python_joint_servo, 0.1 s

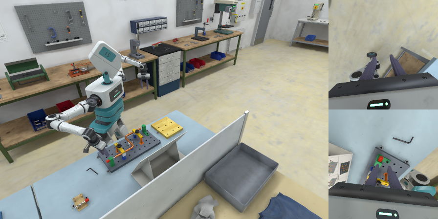R joints 57 105 -58 102 -66 86 98, 313 -498 150, 5 28 -96, -98 18 0, 32. L joints 50 133 -52 132 114 -78 105, 201 470 183, 0 0 -100, 98 17 0, 50. Torso joints 355. Base. Camera 1021 -1233 1147, -27 78 -56, 95 32 -2
right.servo_j([1.003, 1.839, -1.018, 1.778, -1.143, 1.500, 1.717])
right.gripper.move(0.032)
left.servo_j([0.879, 2.314, -0.900, 2.298, 1.988, -1.363, 1.839])
left.gripper.move(0.050)
torso.move(0.355)
base.move(0.000, 0.000, 0.000)

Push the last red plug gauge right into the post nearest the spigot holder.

right.servo_j([1.003, 1.839, -1.017, 1.780, -1.144, 1.500, 1.719])
left.servo_j([0.879, 2.314, -0.902, 2.296, 1.988, -1.363, 1.838])
base.move(0.000, 0.000, 0.024)
